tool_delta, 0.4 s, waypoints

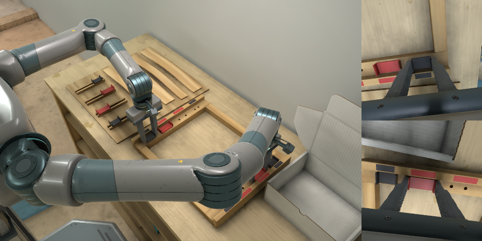R 220 982 691, 1 100 0, -76 1 -65, 59. L -172 982 881, 1 100 1, -76 1 -65, 44. Base. Camera 1033, -3 72 70, 100 5 0

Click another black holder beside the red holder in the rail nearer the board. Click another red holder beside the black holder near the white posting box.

R499501518499499500490 L500500518499500501490 B499500500
